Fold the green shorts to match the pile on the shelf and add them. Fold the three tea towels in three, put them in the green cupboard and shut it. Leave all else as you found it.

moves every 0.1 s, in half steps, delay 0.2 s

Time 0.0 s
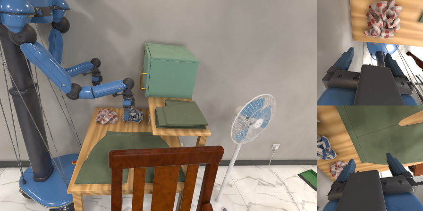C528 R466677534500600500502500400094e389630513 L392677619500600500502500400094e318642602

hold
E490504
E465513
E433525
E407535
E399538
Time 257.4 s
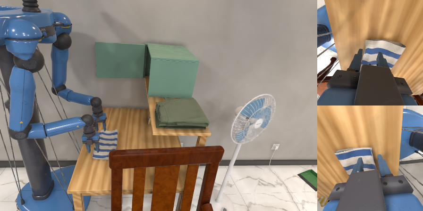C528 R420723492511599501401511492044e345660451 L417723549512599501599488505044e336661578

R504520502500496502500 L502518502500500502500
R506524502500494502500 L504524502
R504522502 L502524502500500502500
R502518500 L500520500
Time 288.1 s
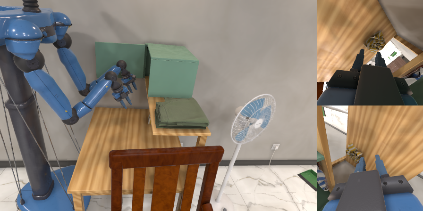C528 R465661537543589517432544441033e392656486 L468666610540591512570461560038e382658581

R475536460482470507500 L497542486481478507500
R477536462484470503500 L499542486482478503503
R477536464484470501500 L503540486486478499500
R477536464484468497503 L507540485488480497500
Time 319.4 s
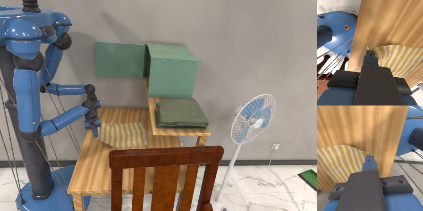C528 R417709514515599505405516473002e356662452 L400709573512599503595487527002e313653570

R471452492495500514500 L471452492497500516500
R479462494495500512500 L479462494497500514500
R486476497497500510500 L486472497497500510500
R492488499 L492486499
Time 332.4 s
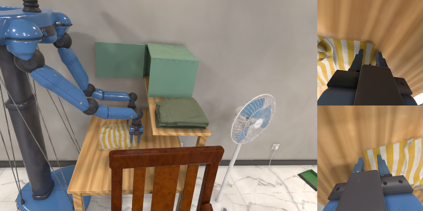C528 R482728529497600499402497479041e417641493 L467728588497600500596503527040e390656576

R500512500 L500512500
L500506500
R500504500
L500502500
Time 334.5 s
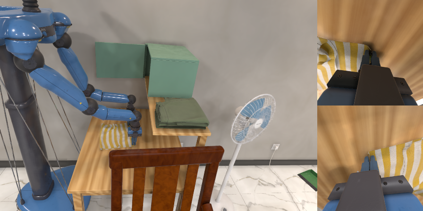C528 R479732529497600499402497479006e417641493 L464732587497600499596503527009e388657576

R490506497 L494502498
L496502498
hold
hold
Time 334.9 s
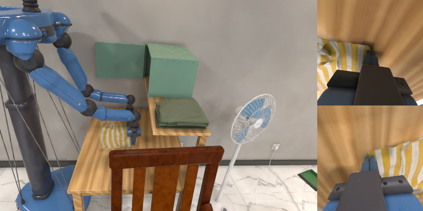C528 R478732528497600499402497479006e415643492 L463732587497600499596503527003e387657576

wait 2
R494496498500500498500 L496492498500500498500
R488484497501500492500 L492482497502500494500
R481470493503500488495 L484468495503500488500
R473460492505500484500 L475460494505500482500
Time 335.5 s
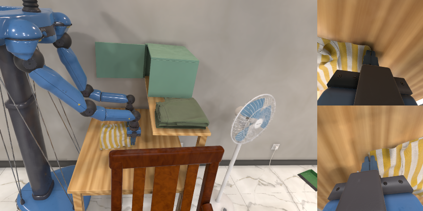C528 R477731528498600499402497479005e414644491 L462731587498600499596502527003e386658575

R469458492504500480500 L471460492506500479500
R467460490504500478500 L471462490506502479500
R467464490504500480500 L471464490506502479500
R467466490502498480500 L469466490504502480500
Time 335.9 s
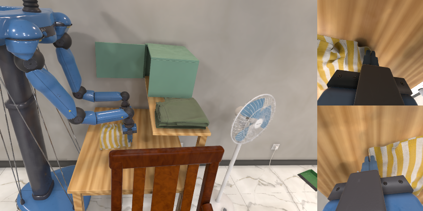C528 R472724527510599502403510479002e399654484 L457723585510599503596489527003e372661573

R465468491503498482500 L467468490505500482500
R461468489503500486500 L463470491505500486500
R459470487503500486500 L461472489503502486500
R459478487503500486500 L459478487503502486500
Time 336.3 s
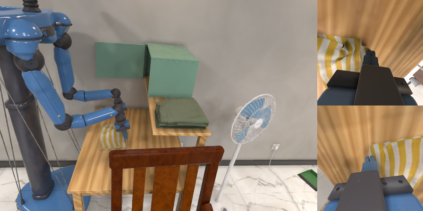C528 R465716525525597505406526479002e384660476 L450715583525596507593474525003e356663571

R455488487503500488500 L457488487503502488500
R455498487503498488500 L457500487503502490500
R455512487503498490500 L457512487503500492500
R457520487502500494500 L457520487501500492500
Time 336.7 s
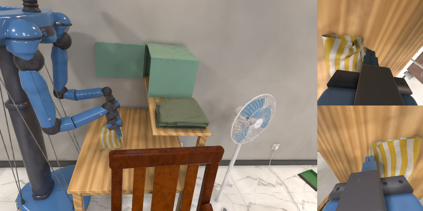C528 R455711522535593508409536479002e372663468 L441711581535593509590463523003e341662570

R459524489502500494500 L461524489501502492500
R459528489502500494500 L461528489502502494500
R461532489502500494500 L461530489502500496500
R463534489502500494500 L463532489502500496500
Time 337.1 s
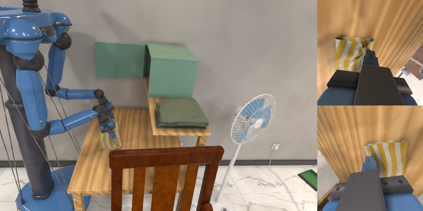C528 R445714519541591509412542479002e362663460 L432714578542590510588457522003e328659570

R463536489 L467534490500500496500
R465536491502500498500 L469534490500500496500
R475530494 L475530492
R486522495 L484522495
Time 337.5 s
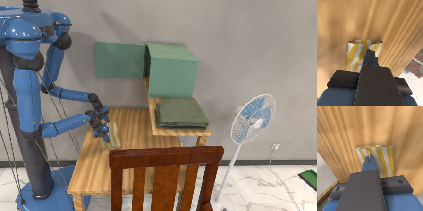C528 R437722517544589510413546480002e356662453 L424722575545589511586454521003e319655572

R492512497 L492512499
hold
R500500500
hold
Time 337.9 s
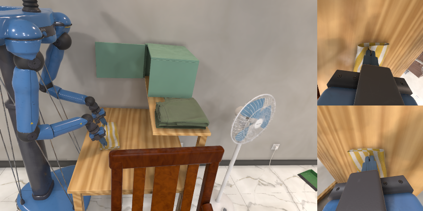C528 R433727515545589511413546480002e354661450 L420727574545588511586453522003e316654574

R500500500498500500510 L500500500500500502509
R498500500497500510500 L498500500499506510500
R494498500496500522524 L496498500496510522523
R488498499494500531500 L488498499492506531500
R482500495492500533521 L482500495492502533513
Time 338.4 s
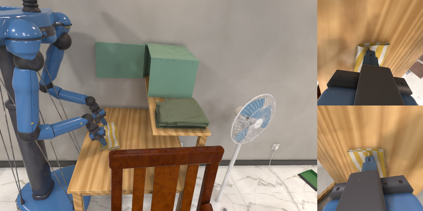C528 R433727515542590509412543480002e355662452 L419727574542590510588456520003e317655573

R473500494492500533500 L473500494494502533500
R468500496492500531504 L467500494494500531504
R466500499494500523500 L465500493496500524500
R466498503495500516510 L467498490497500516510
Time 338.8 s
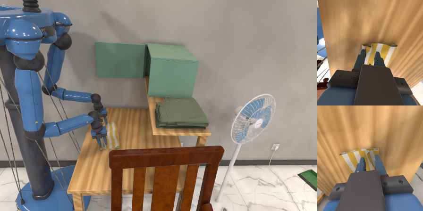C528 R429727515519598505404520478030e359663457 L415727574520598504596480518030e324658570

R474486504 L477486492499500508500
R488476505500500502510 L489476493498500502510
R504476504 L508476495
R516478503 L522480500
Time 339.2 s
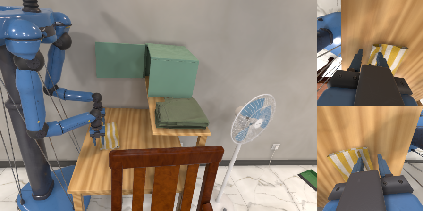C528 R422726515507600501403507478044e361663459 L409725572507600501598493519044e325658571

R516486501 L518488503
hold
R500500500 L500498500
hold
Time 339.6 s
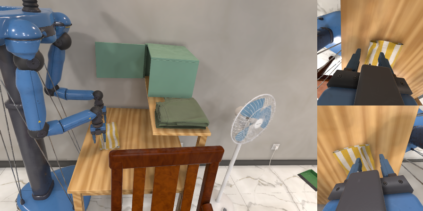C528 R424721516506600502403506478054e362663460 L412721571507600501598493519054e328659571

hold
hold
R508516499500496502506 L508518503500504502503
R514532501498492504500 L514536505500506504500
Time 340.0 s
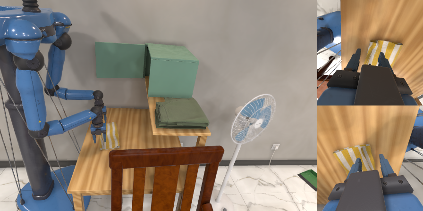C528 R424721516506600502403507478054e362663460 L412721571507600501598493519054e328659571

R512540501 L512542503500504504500
R506538500 L504540500
R500528498 L500528500
R498514500 L498514500
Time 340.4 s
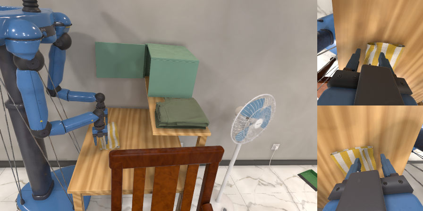C528 R426729516504600501403504474060e364663462 L414728572505600501599495516057e332660570

R498506500
L500502500
hold
hold
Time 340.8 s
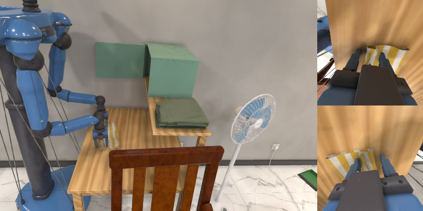C528 R426731516505600501403505474060e364663462 L414731572505600501599495516057e332660570

R500502500500500500492 L502500500500502500492
R500502500500500500485 L502500500500502500485
R504502500 L504500500500500498500
R508500501500500498477 L506500502500500498478
R508500501502500496500 L508500501500500498500
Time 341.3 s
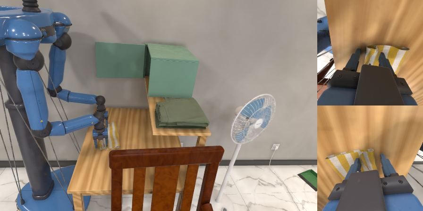C528 R426731516505600501404505474055e364663462 L414731572505600501599495515054e332660570

R506502504502500498490 L508500501500500498490
R508502503500500498490 L508500501500500496490
R506502502500500498493 L506502502500500498494
R508502501502500498500 L508502501502500498500
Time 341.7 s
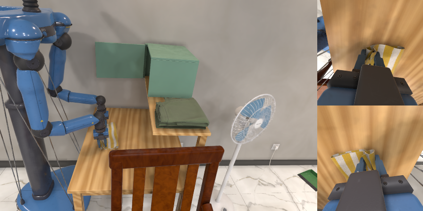C528 R428731516507600502404507474027e364663462 L416731572507600501599493515025e333660570

R508502501502500498493 L508502501502500498492
R508502503 L508502501500500498500
R508502501500500498493 L506502502500500498495
R510502501 L508502501500500496500
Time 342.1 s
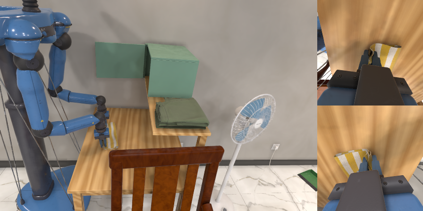C528 R429731517509600503404509474014e365663463 L417731573509600502598490515012e333660570

R508502503500500498500 L508504501
R508504501
R506504502502500498500 L504502502
hold
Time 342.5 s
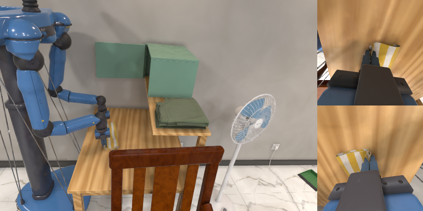C528 R431731517510599503404511474006e365663463 L419731573511599501598488515007e333660570

hold
hold
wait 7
R506494502500500498500 L504494502502498496500
R508482501502502494500 L510482503501498492500
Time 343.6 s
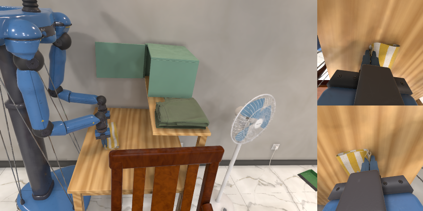C528 R431731517511599503404512474006e365663463 L419731573511599501598488515006e334660570

R512468503503502490500 L514470503501498490500
R512460505503504488500 L518460505503498488500
R514458505503504486500 L520456504503498486500
R516458503503504484500 L520458504503498484500
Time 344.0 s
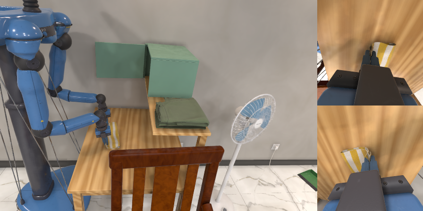C528 R434726518517598504405517476005e364663462 L422726574518598503597482516006e332660570

R514466503503504488500 L516468503503500488500
R510476503501504492500 L512478503501500492500
R506488502 L508488501
R502496500500500498500 L504496500500500498500
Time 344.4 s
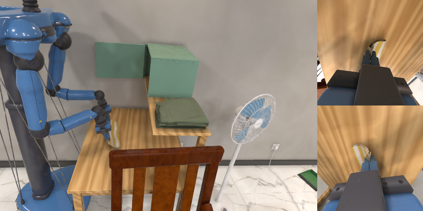C528 R437718519527596506406527479005e363663461 L426718574527596505595472517006e330659571

R500500500
hold
hold
R502498502 L500496502
R510484505502502494500 L512482505502500494500
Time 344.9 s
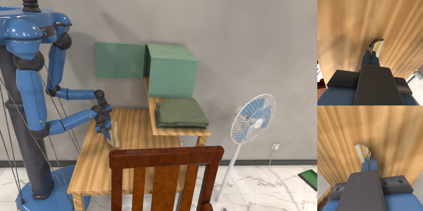C528 R437717519528596506406529480005e363663460 L427717574529596505594471517006e330659570

R521466508503502486500 L527466508503500488500
R531444512504504478500 L539446513503500482500
R541428515506506469500 L549428516504500476500
R548424518506504467500 L554422518506500473500
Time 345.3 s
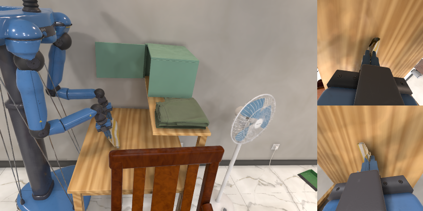C528 R440714520533594506408534481005e363663460 L429713575533594506593466516006e330659570

R548424522506504467500 L556422520504500474500
R548422524504504468500 L556424524504498474500
R546422527502502470500 L556424526504496472500
R548422526502502468500 L554422526502496472500
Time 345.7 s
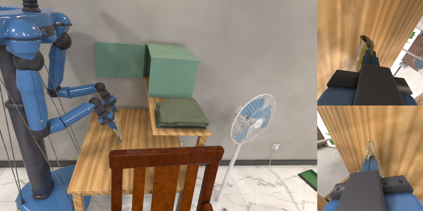C528 R450697524555583509418555486005e364663461 L441697579551586509585449515006e333660569

R548422528502502468500 L554422528502496472500
R546422529502500468500 L552422528504496472500
R546422531502500468500 L552422528504496472500
R542420531502500470500 L548420528502496474500
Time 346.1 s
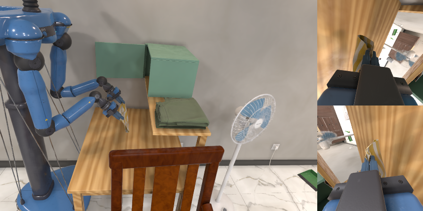C528 R460680530573568509433574488005e368663466 L453679585567573512571432516006e339661569

R538418531500500472500 L542418531500496474500
R533418534498500474500 L536416531500494476500
R529416536498498474500 L530414532500494478500
R525414536498498474500 L529414534500496478500
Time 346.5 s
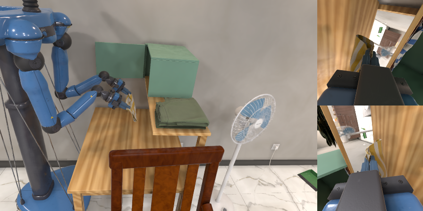C528 R470662537587549509452587489005e373662473 L464661592580558515555418517006e346663569

R525412534496498476500 L527414534500496478500
R525412536496498476500 L527414534500494478500
R523414538498498476500 L527414534498494478500
R521418543498498478500 L523416538499494480500
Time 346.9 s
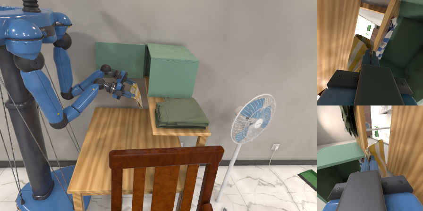C528 R477640546595530509472595486005e380659484 L472640600589541519538409519006e359663572

R517418545497498480500 L521418543501496482500
R514420549497498482500 L520420547499496484500
R512426553497498484500 L518426549499496486500
R511440543499500486500 L513440541499498488500
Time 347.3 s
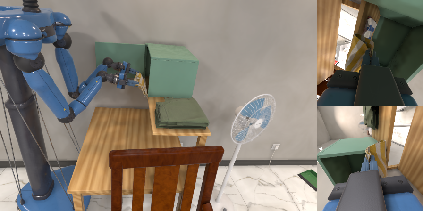C528 R481621555598514510487598483005e386655495 L477621609593528522524405521006e371661577

R506458530499500490500 L508458527499498492500
R501478516 L503478512
L500492502
hold
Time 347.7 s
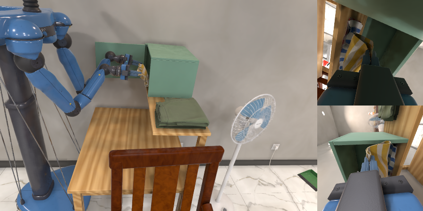C528 R483610564599506510496598482005e389651501 L480610617595522523517404522006e378659582

hold
L500500500
hold
R500498500500500500495
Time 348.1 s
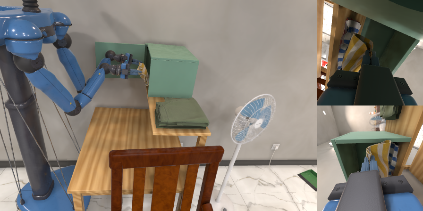C528 R483610564599506510496598482005e390651502 L480609617595521524516404522006e379659582

hold
R502500502 L500498502
R507502512500500498500 L507500512502500498500
R518502525 L518502523502500496500
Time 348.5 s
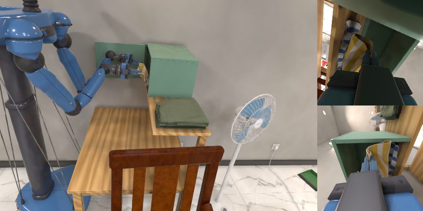C528 R483610564599506510496598482005e390651502 L480609617595521524516404522006e379659582

R537504533500500498500 L536506529500500496500
R553506532 L552506530500500496500
R560506526 L562506525502500496500
R563506517 L563506517502500496500
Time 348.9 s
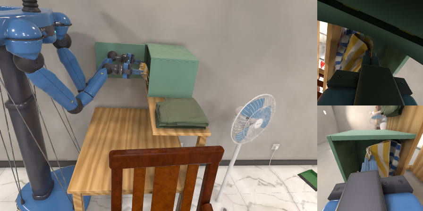C528 R488610569599505510497598482004e392648505 L484610621595519524514403522006e381658584

R563506513 L563506511
R563506509 L563504509500500498500
R563508509 L561506509
R563510509 L561510511
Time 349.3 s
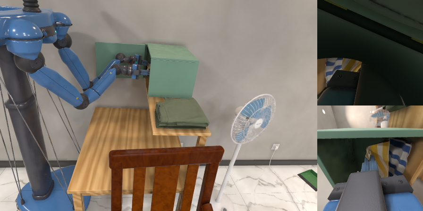C528 R504612574599505510497598482004e402641510 L500612626596517524512403521006e391654587

R563512509 L561512509500500502500
R563514509 L561514507
R563520505 L557518508498500504500
R557522506500498504500 L553522508498500506500
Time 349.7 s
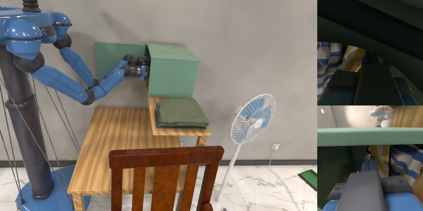C528 R516614576599504510497598482004e408636512 L513614628596517524512403521006e397651589

R542520503 L540520505498500506500
R528516502500500504500 L526516502498500506500
R512510501 L510508501
hold
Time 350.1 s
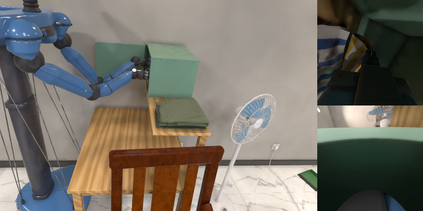C528 R529619577599506511496598482004e415629514 L524619630595521523516404522006e404646591

hold
R498498498
hold
hold
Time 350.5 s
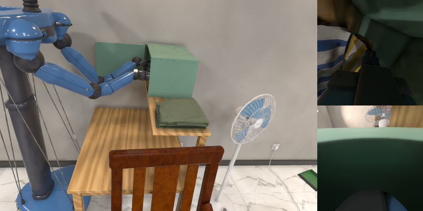C528 R531620577599507510494598482004e417627515 L526620630595522523517404522006e405645591

L500500500
hold
hold
R500500498
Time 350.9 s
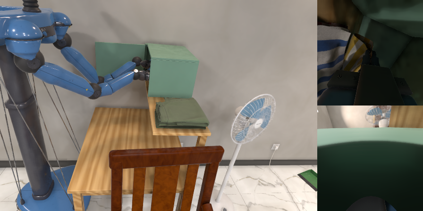C528 R531620577599507510494598482004e417627515 L526620630595523523517404522006e405645591

R498504498498500504500 L498504500500498504500
R496510496499500512500 L494510500499498510500
R492516495501500518500 L490516499497500514500
R487520493502500522500 L486520499497498516500
R484522495500502524500 L484520499500498520500
